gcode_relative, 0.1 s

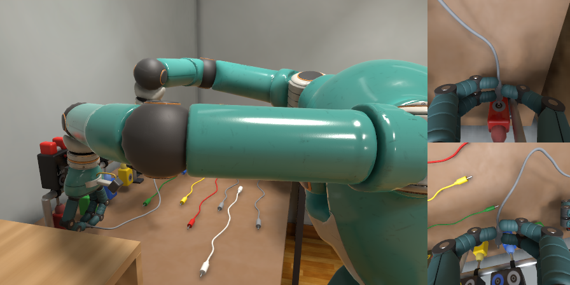R 521 -162 115, 14 -8 -99, 56 83 1, 3, tips 0 -11 129, 12 8 129, -12 10 130. L 622 -12 38, 11 -4 -99, 34 94 -1, 3, tips 0 11 129, 12 -8 130, -12 -10 131. Base. Camera 368 627 414, -3 -96 -29, -100 3 0

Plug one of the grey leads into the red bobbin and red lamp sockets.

T1 G91 G1 X0.0 Y0.0 Z0.0 A0.0 B0.0 C0.0 S0.0
T2 G91 G1 X2.3 Y-0.6 Z-0.4 A0.0 B0.0 C0.0 S0.0
